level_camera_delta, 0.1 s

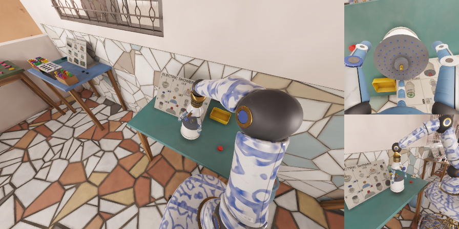R 124 556 435, -1 100 2, -39 -2 92, 140, tips 0 -78 147, 68 39 147, -67 39 147. Base. Camera 1528, 0 75 66, 100 0 0

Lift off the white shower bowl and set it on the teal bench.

R500514500501500500499t500500499i499500500m500500500 B500500500
